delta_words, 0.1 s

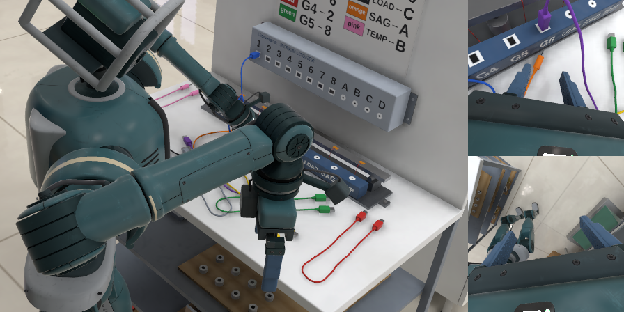R 104 679 749, 0 100 0, 5 0 -100, 110. L 187 1042 1568, 68 74 3, 4 0 -100, 50. Base. Camera 1090, 5 56 82, 100 -8 0

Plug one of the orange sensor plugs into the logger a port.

R right 0 L away 3 cw 1 B500500500
